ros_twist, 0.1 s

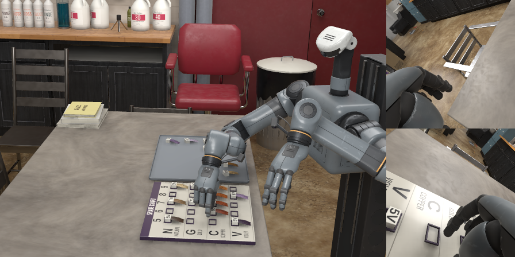R 537 138 807, 2 4 -100, 56 83 4, 23, tips 16 19 124, 26 73 125, 6 43 74, -13 41 66. L 432 442 1005, 0 0 -100, -71 -70 0, 96, tips 17 13 122, 29 -106 123, 6 -107 125, -18 -107 121. Base. Camera 944 1599 1633, -22 -91 -34, -97 22 2

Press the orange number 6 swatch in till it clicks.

right_twist: {linear: {x: 0.000, y: 0.001, z: -0.024}, angular: {x: 0.00, y: 0.00, z: 0.00}}
right_gripper: {position: 0.023}
right_thumb: {thumb_x: 0.000, thumb_y: 0.000, thumb_z: 0.000}
right_index: {index_x: 0.000, index_y: 0.000, index_z: 0.000}
right_middle: {middle_x: 0.000, middle_y: 0.000, middle_z: 0.000}
right_ring: {ring_x: 0.002, ring_y: -0.006, ring_z: 0.010}
left_twist: {linear: {x: 0.000, y: 0.000, z: 0.000}, angular: {x: 0.00, y: 0.00, z: 0.00}}
left_gripper: {position: 0.096}
left_thumb: {thumb_x: 0.000, thumb_y: 0.000, thumb_z: 0.000}
left_index: {index_x: 0.000, index_y: 0.000, index_z: 0.000}
left_middle: {middle_x: 0.000, middle_y: 0.000, middle_z: 0.000}
left_ring: {ring_x: 0.000, ring_y: 0.000, ring_z: 0.000}
cmd_vel: {linear: {x: 0.000, y: 0.000}, angular: {z: 0.00}}
